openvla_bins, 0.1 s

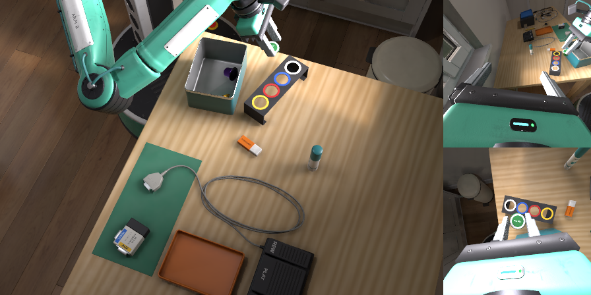R 120 -243 1245, 46 51 72, -31 86 -41, 36. L 397 -455 1139, -21 98 -5, -80 -14 58, 110. Camera 1973, -4 -44 -90

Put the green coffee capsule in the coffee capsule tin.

112 130 128 128 127 128 69 128 128 128 128 128 128 255
